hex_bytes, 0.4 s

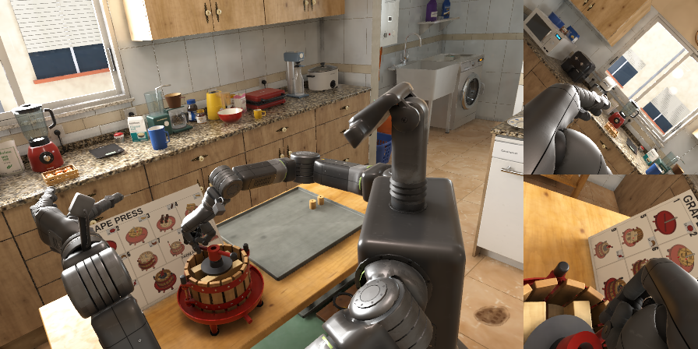R -239 606 865, 1 100 -1, -100 1 -7, 0, tips 22 44 80, 17 49 125, 6 44 75, -10 40 66, -22 39 59. L -345 269 573, 1 -2 100, 99 16 0, 96, tips 15 12 123, 21 -106 124, 4 -106 125, -13 -107 122, -28 -104 102. Base. Camera 1622, -4 41 91, 100 10 0

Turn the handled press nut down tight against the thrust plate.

6E36AE8067EB7F27FDFFF8008008008077E37F2800800800800800800800800800800800800800800800000800800800800800800800800800800800800800800800800800800
